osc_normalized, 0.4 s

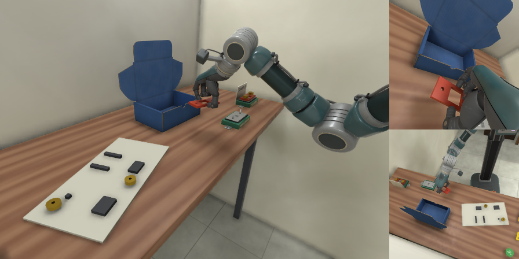R 524 -424 104, 2 0 -100, 80 -60 2, 25, tips 16 20 106, 16 74 107, 6 45 63, -10 42 56, -22 42 51. Base. Camera 346 188 345, 28 -84 -46, -94 -34 5

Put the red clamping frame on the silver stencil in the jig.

[-0.310, -0.509, -0.074, -0.021, 0.029, 0.266, 0.79, 0.000, 0.000, 0.000, 0.000, 0.000, 0.000, 0.000, 0.000, 0.000, 0.000, 0.000, 0.000, 0.000, 0.000, 0.000, 0.000, 0.000, 0.000]
